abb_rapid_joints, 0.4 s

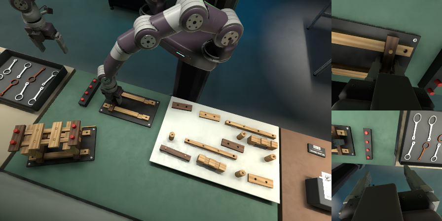R joints 25 52 -7 85 0 50 -64, 511 -397 224, 0 0 -100, 64 -77 0, 94. L joints -39 65 37 41 1 37 64, 435 -118 -6, -1 0 -100, 42 -91 0, 36. Torso joints 878. Base. Camera 650 388 819, -38 -28 -88, -67 74 5
T_ROB_R: MoveAbsJ [24.7,52.4,-7.1,84.5,-0.1,50.2,-64.3], vmax, fine, tool0;
T_ROB_R: g_MoveTo 94.0;
T_ROB_L: MoveAbsJ [-39.1,64.6,37.1,41.0,0.7,37.4,63.6], vmax, fine, tool0;
T_ROB_L: g_MoveTo 36.0;
Set_torso [878.5];
Set_base [0.0,0.0,0.0];

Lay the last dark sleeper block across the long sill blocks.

T_ROB_R: MoveAbsJ [24.7,52.3,-7.1,84.6,-0.1,50.1,-64.3], vmax, fine, tool0;
T_ROB_L: MoveAbsJ [-38.9,61.4,38.2,43.1,0.7,37.5,63.7], vmax, fine, tool0;
Set_base [0.1,0.0,0.0];
